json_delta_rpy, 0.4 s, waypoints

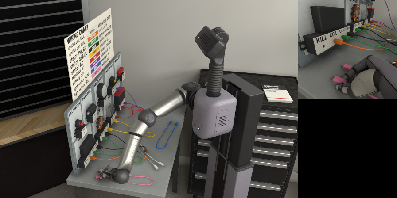R 594 -133 11, 63 -38 -68, -51 -86 0, 3, tips 13 28 105, 13 48 106, 5 37 54, -8 34 48. Base. Camera 836 1043 1122, -35 -80 -49, -91 40 -1

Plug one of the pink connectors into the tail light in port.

{"arm": {"position": {"x": -5.6, "y": 3.5, "z": 22.0}, "rotation": {"roll": 0.2, "pitch": -0.5, "yaw": 0.3}, "grip": 0.00, "thumb": {"thumb_x": 0.0, "thumb_y": 10.3, "thumb_z": -2.9}, "index": {"index_x": 1.3, "index_y": -9.5, "index_z": -3.1}, "middle": {"middle_x": 0.0, "middle_y": 1.0, "middle_z": -1.5}, "ring": {"ring_x": 0.0, "ring_y": 0.5, "ring_z": -0.5}}, "base": {"forward": 0.2, "left": 0.0, "turn_left": 0.1}}
